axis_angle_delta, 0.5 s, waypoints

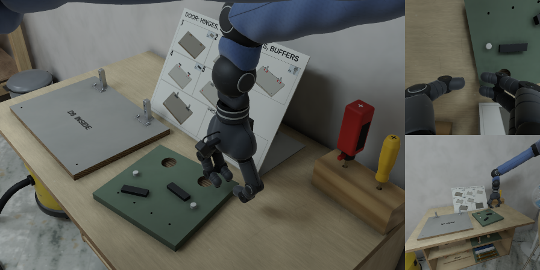R 555 -420 55, -1 0 -100, 54 84 -1, 28, tips 0 -26 158, 15 25 160, -15 24 160. Base. Camera -70 -589 662, 76 28 -59, 33 -94 -1

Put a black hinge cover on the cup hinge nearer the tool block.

position: 0.0 0.5 1.1; rotation: 0.04 -0.01 1.00 2.5; gripper: 2.8; thumb: 0.0 0.0 0.0; index: 0.0 0.1 0.0; middle: 0.0 -0.1 0.0
base: 0.0 0.0 0.0
